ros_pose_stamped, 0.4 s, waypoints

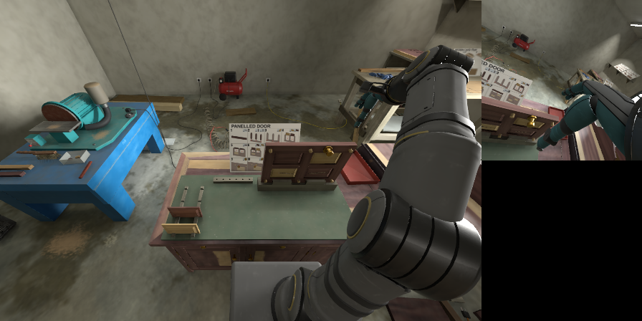R 482 -199 545, 22 9 -97, 90 -41 16, 81, tips 13 -10 103, 18 89 104, 3 90 105. Base. Head 0 45. Camera 21 159 806, 71 0 -71, 0 -100 0
pose: {position: {x: 0.4823, y: -0.1986, z: 0.5446}, orientation: {x: 0.832, y: 0.542, z: 0.117, w: 0.021}}
gripper: {position: 0.0806}
thumb: {thumb_x: 0.0126, thumb_y: -0.0105, thumb_z: 0.1033}
index: {index_x: 0.0178, index_y: 0.0891, index_z: 0.1042}
middle: {middle_x: 0.0034, middle_y: 0.0897, middle_z: 0.1053}
base: {forward: 0.0000, left: 0.0000, turn_left: 0.000}
head: {pan: 0.001, tilt: 0.786}

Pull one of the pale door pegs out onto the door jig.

pose: {position: {x: 0.5189, y: -0.2804, z: 0.4329}, orientation: {x: 0.907, y: 0.334, z: 0.246, w: 0.075}}
thumb: {thumb_x: 0.0126, thumb_y: -0.0103, thumb_z: 0.1033}
index: {index_x: 0.0178, index_y: 0.0890, index_z: 0.1043}
middle: {middle_x: 0.0034, middle_y: 0.0896, middle_z: 0.1053}
base: {forward: 0.0001, left: 0.0000, turn_left: 0.000}
